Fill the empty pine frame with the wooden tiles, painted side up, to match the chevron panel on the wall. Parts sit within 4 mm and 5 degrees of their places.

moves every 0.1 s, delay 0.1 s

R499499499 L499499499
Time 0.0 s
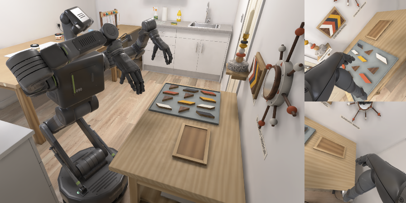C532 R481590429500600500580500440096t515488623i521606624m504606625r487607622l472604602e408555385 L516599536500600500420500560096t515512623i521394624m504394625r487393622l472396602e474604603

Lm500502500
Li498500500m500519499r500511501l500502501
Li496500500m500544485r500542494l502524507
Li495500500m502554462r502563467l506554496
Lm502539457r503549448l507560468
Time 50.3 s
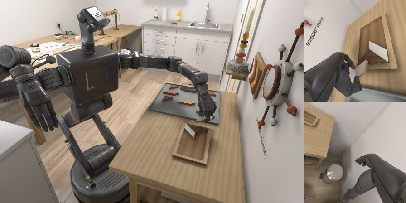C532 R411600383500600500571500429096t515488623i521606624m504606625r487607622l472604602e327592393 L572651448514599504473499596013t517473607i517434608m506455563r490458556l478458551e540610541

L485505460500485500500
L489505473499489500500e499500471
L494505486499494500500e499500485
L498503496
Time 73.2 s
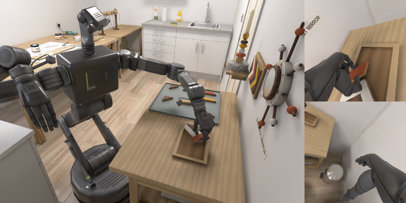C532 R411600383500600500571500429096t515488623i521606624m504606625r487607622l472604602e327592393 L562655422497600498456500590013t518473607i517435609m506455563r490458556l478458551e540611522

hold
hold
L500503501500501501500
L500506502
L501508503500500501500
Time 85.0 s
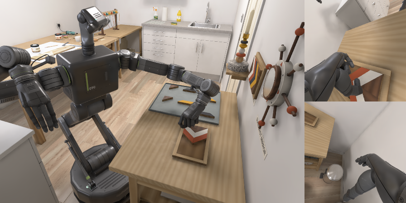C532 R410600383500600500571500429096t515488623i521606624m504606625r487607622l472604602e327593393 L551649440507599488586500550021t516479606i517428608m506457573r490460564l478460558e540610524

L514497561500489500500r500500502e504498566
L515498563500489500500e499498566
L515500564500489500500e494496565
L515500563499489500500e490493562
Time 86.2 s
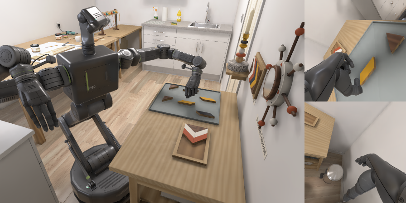C532 R411599384500600500571500429096t515488623i521606624m504606625r487607622l472604602e327592393 L566649515513599491554500584021t517478606i517428608m506456574r490460566l478460559e520597589

L515500562500489500500
L515500562500489500500
L515503559500489500500e478487518
L513507553500490499500e483494514
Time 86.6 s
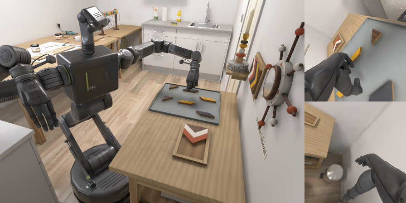C532 R410599384500600500571500429096t515488623i521606624m504606625r487607622l472604602e327592393 L571649540515599493541501591021t517478606i517428608m506456574r490460566l478460559e510589598

L510513541501492499500e490497508
L507517528501495500500
L504520514501497500500
L502519505
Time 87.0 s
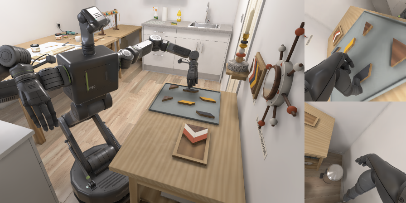C532 R410599384500600500571500429096t515488623i521606624m504606625r487607622l472604602e327593393 L574655553516598494533500594021t517478606i517428608m506456574r490460566l478460559e508589600

L500516500
L500511499
L500505498
hold
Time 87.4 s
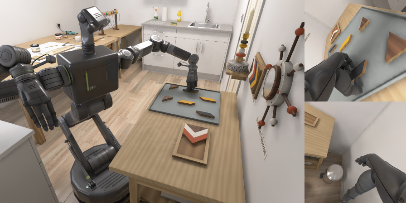C532 R411599384500600500571500429096t515488623i521606624m504606625r487607622l472604602e327593393 L574661553516598494533500595021t517478606i517428608m506456574r490460566l478460559e509589599

hold
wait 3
L500499497
hold
hold
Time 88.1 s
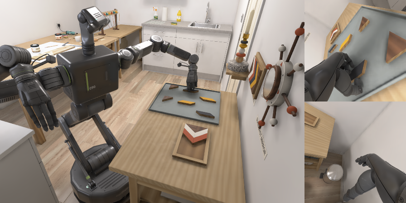C532 R410599384500600500571500429096t515488623i521606624m504606625r487607622l472604602e327593393 L574661553517598494533500594021t517478606i517428608m506456574r490460566l478460559e509589599

hold
Lt501496500i501504500
Lt501495500i501505500
Li500505500
Li500505500
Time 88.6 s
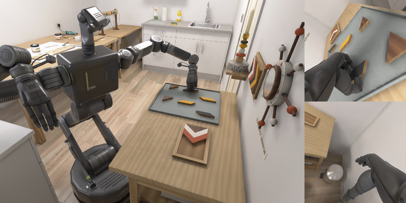C532 R410599384500600500571500429096t515488623i521606624m504606625r487607622l472604602e327593393 L574661552517598494533500594015t517474606i517433608m506456574r490460566l478460559e509589599

Lt500499500i500505500
Lt499502500i500501500
Lt499500499i500502499m500500499r500500499
Lt500498498i501502498m500500497r500500497l501500498
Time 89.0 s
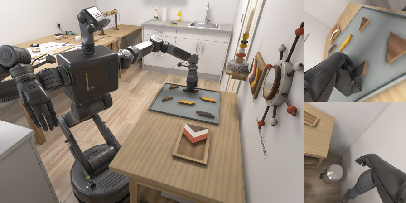C532 R410599384500600500571500429096t515488623i521606624m504606625r487607622l472604602e327593393 L574660552517598494533500594014t517475606i517435608m506456574r490460566l478460559e509589599

L500498500t500498499i500503498
L500494499t501496499i501505498m500500497r500500497l501500497
L500489499t500496499m500500497r500500497
L500484497m500500497r500500497l500500498
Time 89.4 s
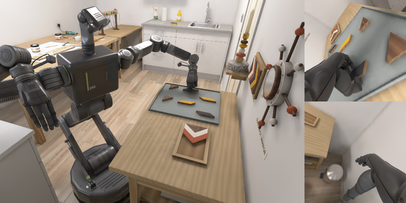C532 R411599384500600500571500429096t515488623i521606624m504606625r487607622l472604602e327593393 L574659553516598495533500595013t518473607i518435607m507456570r490460562l479460556e508589599

L499481492500499500500m500500497r500500497l500500498
L497481480500497500500m500500497r500500497l500499498
L495484466500495500500
L492490451500492501500m500500497r500499498l500499498
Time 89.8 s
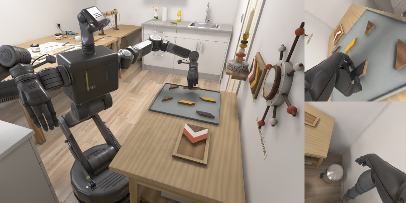C532 R410599384500600500571500429096t515488623i521606624m504606625r487607622l472604602e327593393 L574652546517598495529500596013t517473607i518435608m507456566r490460559l479460554e508588600

L491495440500491501500
L490498434500490501500
L490499432500489500500m500499498r500499499l500499498
L489499432500489500500
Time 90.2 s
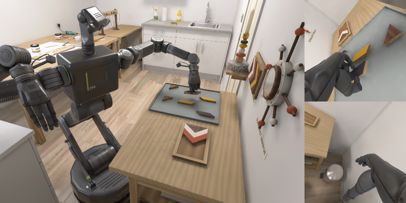C532 R410599384500600500571500429096t515488623i521606624m504606625r487607622l472604602e327593393 L571651521516599498516500599013t517473607i518435608m507456564r490459557l478459552e513591595

L489499431500489500500
L489499432499489500500r499499499
L490499433499489501500
L490499433499489501500
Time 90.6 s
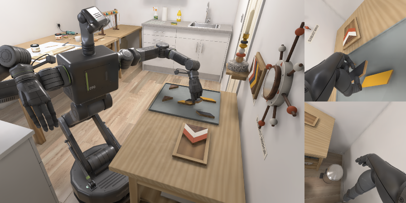C532 R411599384500600500571500429096t515488623i521606624m504606625r487607622l472604602e327592393 L568651494516599500502500600013t517473607i518435608m507455562r490458556l478458551e524600585

L490499433500489500500e526523454
L490499432500488500500
L490498432500488500500
L489500434500489500500
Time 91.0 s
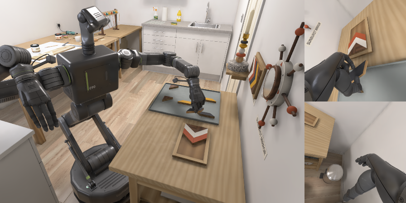C532 R411600384500600500571500429096t515488623i521606624m504606625r487607622l472604602e326592393 L565651467515599502486500599013t517473607i518435608m507455562r490458556l478458550e535609564

L489499434500489500500
L489499433500489500500
L490499434499489500500e504506434
L489501434499489500500
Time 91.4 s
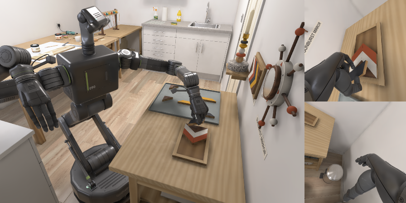C532 R411600383500600500571500429096t515488623i521606624m504606625r487607622l472604602e326592393 L561651440513599504472499596013t517473607i518435608m507455562r490458556l478458550e540614538

L490502437499489500500
L491504442500490500500
L493505453500492500500
L495506468500495500500
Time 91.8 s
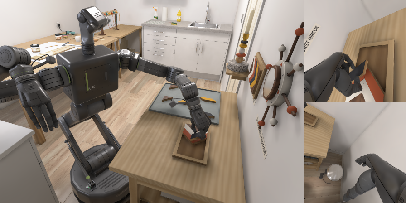C532 R411600383500600500571500429096t515488623i521606624m504606625r487607622l472604602e326592394 L559652417512599506459499591013t517473607i518435608m507455562r490458556l478458550e537615514

L498506483499497499500
L500504494
hold
hold
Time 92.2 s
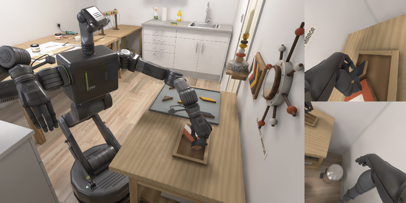C532 R410600383500600500571500429096t515488623i521606624m504606625r487607622l472604602e326592394 L558654412513599506457500590013t517473607i518435608m507455562r490458556l478458550e535616509

L500500502
hold
hold
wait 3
L500499503
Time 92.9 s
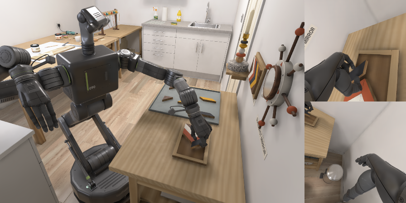C532 R410600383500600500571500429096t515488623i521606624m504606625r487607622l472604602e326592394 L558655412513599506457500590013t517473607i518435608m507455562r490458556l478458550e535616509

hold
hold
hold
L501502502501500501500
L501506503501500502500
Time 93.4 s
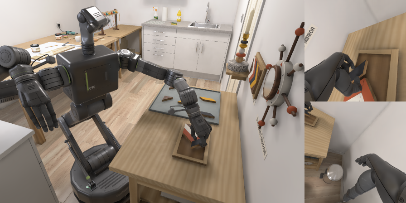C532 R410600383500600500571500429096t515488623i521606624m504606625r487607622l472604602e326592394 L558655412513599506457500590013t517473607i518435608m507455562r490458556l478458550e535616509

L501508503
L502508503
L503505505
L504503506
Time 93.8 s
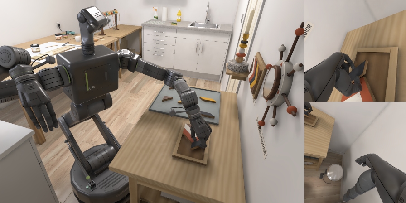C532 R411600383500600500571500429096t515488623i521606624m504606625r487607622l472604602e326592394 L559658413511599507457498590013t517473607i518435608m507455562r490458556l478458550e535618510

L504500505
L503499504
hold
hold
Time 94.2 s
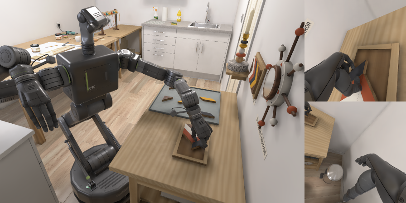C532 R410600383500600500571500429096t515488623i521606624m504606625r487607622l472604602e326592394 L560659415511599507457499590013t517473607i518435608m507455562r490458556l478458550e536618511

hold
L500499501t499498499i500503500
L500500501t501500500i500501500
Lt500501500i500499500
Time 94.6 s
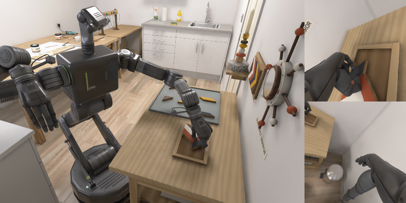C532 R411600383500600500571500429096t515488623i521606624m504606625r487607622l472604602e326592394 L560659415511599507457499590013t517473607i517435608m507455562r490458556l478458550e536618511

L500498501t500502500i500498499
L500494501t499503500i500497500
L500489501t499505500i499494500m500501505r500500503l500502504
L501484503m500501506r500501504l500501503
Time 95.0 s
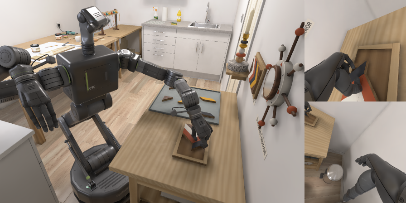C532 R411600383500600500571500429096t515488623i521606624m504606625r487607622l472604602e326592394 L560657415511599507457499590018t517477607i517431608m507456564r490458557l478459551e536618511

L502481505500501500500m500499507r500500505l501502505e504489504
L505480514500504500500m500500506r500500504l501501503
L509482525500508500500m500500505r500500503
L514487538500513500500t500499500r500500502l500500502
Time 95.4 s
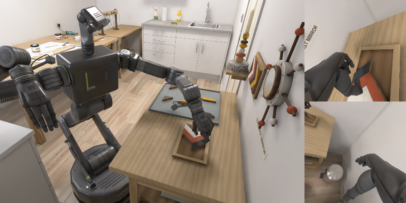C532 R410600383500600500571500429096t515488623i521606624m504606625r487607622l472604602e326592394 L562650419512599506461499592022t517479607i517428608m507456572r490458562l478461556e538614516

L518493548500517499500m500500502r500500502
L520498554500519499500l500500502
L522499556500519499500
L522499556500519500500r500501501l501500501
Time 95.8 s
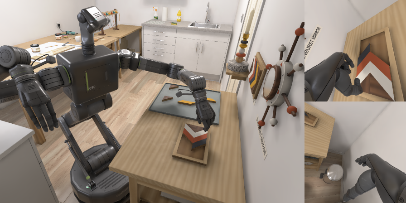C532 R411600383500600500571500429096t515488623i521606624m504606625r487607622l472604602e326592394 L569649439515599503485499599021t517478607i517428608m507456574r490458564l478461558e540614536

L522499556500520499500l501500501
L521499555499520499500r500501501
L521500557500520499500r500501501e496493537
L520503553500519499500
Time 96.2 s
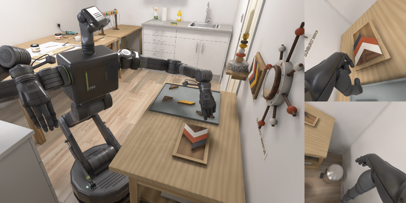C532 R411600383500600500571500429096t515488623i521606624m504606625r487607622l472604602e326592394 L576649462516599498512500599021t517478607i517428608m507456574r490460566l479461559e538612553

L519507548500517499500
L515513538500514500500
L510517526500509500500
L505520514500505500500
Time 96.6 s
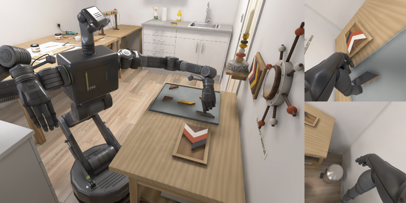C532 R411599384500600500571500429096t515488623i521606624m504606625r487607622l472604602e326592394 L582654477516599495530500595021t517478607i517428608m507456574r490460566l479461559e536612560

L502519505
L500515501
L499511500
L499505500
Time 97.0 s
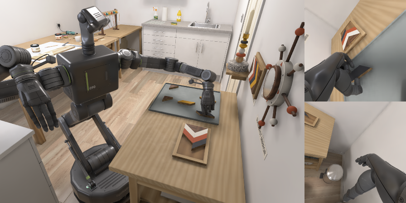C532 R411600383500600500571500429096t515488623i521606624m504606625r487607622l472604602e327592393 L583660479516599495532500595021t517478607i517428608m507456574r490460566l479461559e535614561

hold
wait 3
L500499499
L499499498
hold
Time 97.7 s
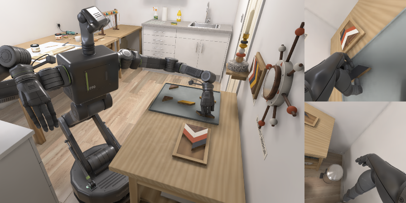C532 R411600383500600500571500429096t515488623i521606624m504606625r487607622l472604602e327592393 L583661478516599495532500595021t517478607i517428608m507456574r490460566l479461559e535615560

hold
hold
Lt500497500i500503500
L500499501t501495500i501505500
Li501505500
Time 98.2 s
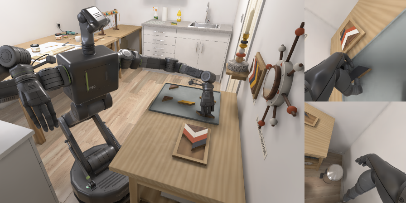C532 R411600383500600500571500429096t515488623i521606624m504606625r487607622l472604602e327592393 L582661478516599495532500595019t517476607i517430608m507456574r490460566l479461559e535615560

L500498501i500505500
Li500505500
Li500501500
Lt499500499i500502499m500500499r500500499
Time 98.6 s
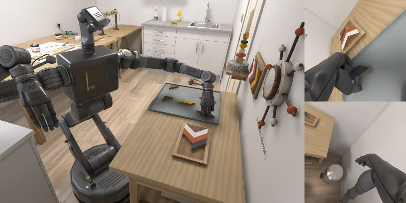C532 R411600383500600500571500429096t515488623i521606624m504606625r487607622l472604602e327592393 L582660478516599495532500595013t518474607i517435608m507456574r490460566l479461559e535615560

Lt500498498i501503498m500500497r500500497l500500498
hold
L500496500t500495498i501505498m500500497r500500497l501500497
L500492500i501506498m500500497r500500497
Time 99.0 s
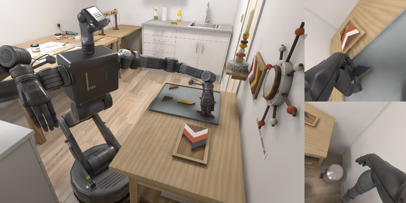C532 R411600383500600500571500429096t515488623i521606624m504606625r487607622l472604602e327592393 L582660478516599495532500595013t518473606i518435608m507456571r490460563l479461557e535614560

L499485499500501500500m500500497r500500497l501499498
L497481497500502500500m500500497r500500497l500500498
L491480488500505500500
L484483478500509500500m500500497r500499497l500500498
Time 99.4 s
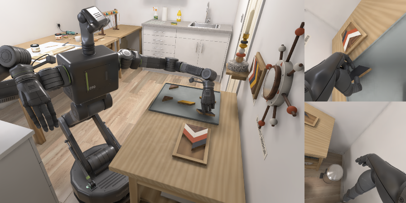C532 R411599384500600500571500429096t515488623i521606624m504606625r487607622l472604602e327592393 L582655478516599494533500594013t518473607i518435608m507456568r490460560l479460555e536613559

L476488466500514500500e507499474
L469493457500518501500m500500497r500499498l500499498
L464497451501521501500
L463498449501522501500
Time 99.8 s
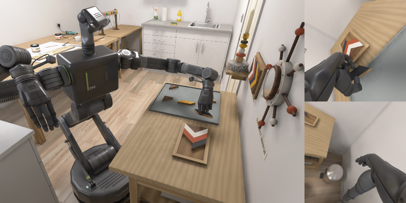C532 R411600383500600500571500429096t515488623i521606624m504606625r487607622l472604602e327593393 L572651463514599491552500586013t518473607i518435608m507456564r490459557l478460552e539614546

L463499449501522500500m500499499r500499499l500499499
L464499450500521500500
L463500449500521501500e494498443
L464501449500521501500t500496498r499499499e490495441
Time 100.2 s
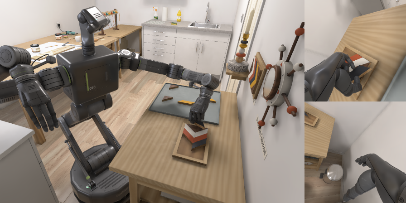C532 R411600383500600500571500429096t515488623i521606624m504606625r487607622l472604602e327592393 L559651442510599489575500566013t518473607i518435608m507455563r490458556l478459551e539615524

L467503454500519500500
L470505460500517500500
L479505472500513500500
L487505484500508500500
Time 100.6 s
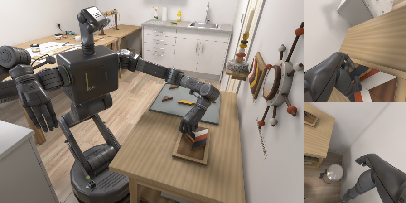C532 R411600383500600500571500429096t515488623i521606624m504606625r487607622l472604602e327592393 L547653423506599487589500545013t518473607i518435608m507455563r490458556l478458551e534614504

L495504494
L498502499
L500501501500500500500
hold
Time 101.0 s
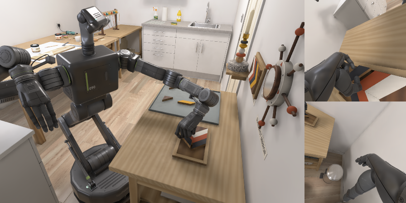C532 R410600383500600500571500429096t515488623i521606624m504606625r487607622l472604602e327592393 L544655420506599487591500541013t518473607i518435608m507455563r490458556l478458551e533614501

hold
hold
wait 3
L501499503
hold
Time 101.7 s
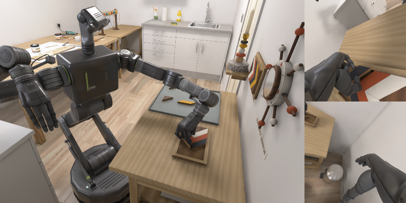C532 R410600383500600500571500429096t515488623i521606624m504606625r487607622l472604602e326592393 L544655420506599487591500541013t518473607i518435608m507455563r490458556l478458551e533614501

hold
hold
L500502501
L501505501500499500500
